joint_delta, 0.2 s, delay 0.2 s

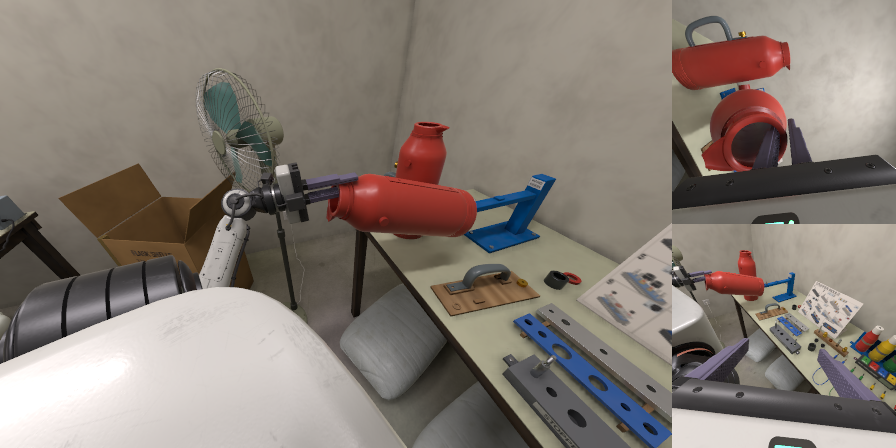R joints 121 125 -37 128 -30 100 4, 165 -332 458, 71 46 -53, 52 -85 -4, 128. L joints -10 26 56 119 -79 62 43, 441 446 322, 93 -35 9, -9 1 100, 16. Torso joints 341. Base. Head 54 35. Camera 122 72 547, 48 66 -57, 81 -59 0

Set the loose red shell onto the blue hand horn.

R502501499500500500499500 L476350498523521475374484 B500500500 E499500
